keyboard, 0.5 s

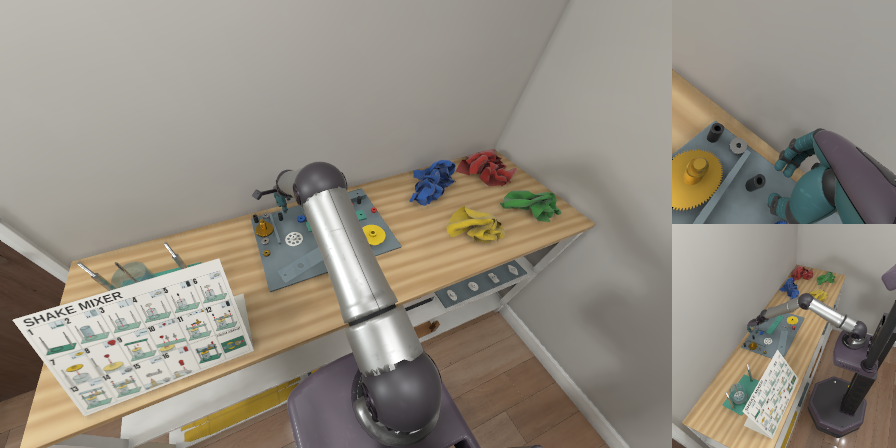R -204 759 749, 0 100 0, -41 0 91, 26, tips 15 26 124, 24 67 125, 7 68 126, -10 40 66, -21 39 59. Base. Camera 832, 0 75 66, 100 0 0

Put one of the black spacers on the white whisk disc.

> a5 s3 x1
